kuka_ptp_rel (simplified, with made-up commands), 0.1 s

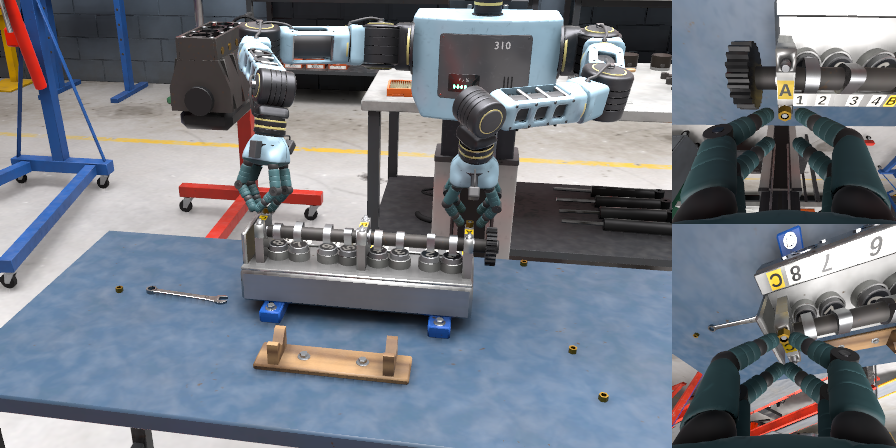R joints 102 73 -106 100 81 -73 -45, 527 -397 989, 28 -8 -96, 28 96 0, 8, tips 18 -12 130, 19 12 130, -19 6 128, -19 -7 128. L joints 85 2 -83 54 -84 103 -35, 490 -8 986, -30 0 -95, 1 -100 0, 21, tips 19 19 131, 19 -18 131, -19 -18 131, -19 18 131. Torso joints 720. Base. Camera 1728 -16 1516, -89 -18 -41, -19 98 -1

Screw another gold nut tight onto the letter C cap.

R: PTP_REL {A1 -0.67, A2 -1.87, A3 0.59, A4 -1.38, A5 -0.45, A6 -3.45, A7 11.54}
R: GRIP(0.0)
L: GRIP(20.3)
